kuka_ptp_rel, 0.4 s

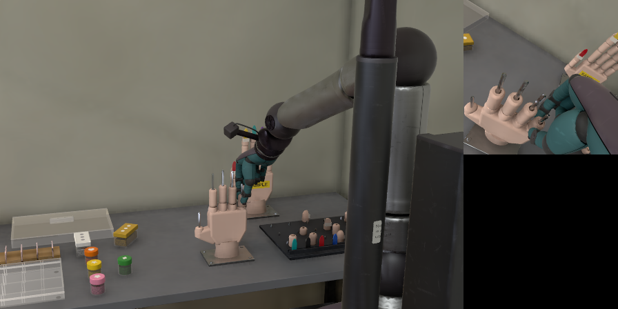R joints 1 2 8 115 -2 24 18, 502 72 146, 4 17 -99, 99 -12 2, 5, tips 15 33 124, 15 61 125, 6 45 62, -10 42 56, -22 41 51. Torso joints 539. Camera -708 657 616, 88 -40 -27, -42 -91 1

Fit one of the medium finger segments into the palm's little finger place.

GRIP(10.0)
SET_thumb({thumb_x -0.7, thumb_y -13.2, thumb_z 3.2})
SET_index({index_x -1.0, index_y 13.0, index_z 2.4})
